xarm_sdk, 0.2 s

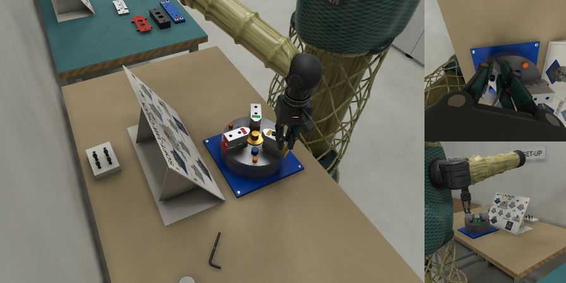R 603 81 164, 1 1 -100, 63 -78 0, 17. Base. Camera 1197 246 832, -53 -37 -76, -58 81 1
arm.set_servo_cartesian([603.0, 81.5, 164.1, -179.9, -0.5, 38.7])
arm.set_gripper_position(128)
base.move(0.0, 0.0, 0.0)

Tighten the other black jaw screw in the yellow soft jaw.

arm.set_servo_cartesian([596.9, 86.6, 163.9, -180.3, -0.4, 61.2])
arm.set_gripper_position(195)
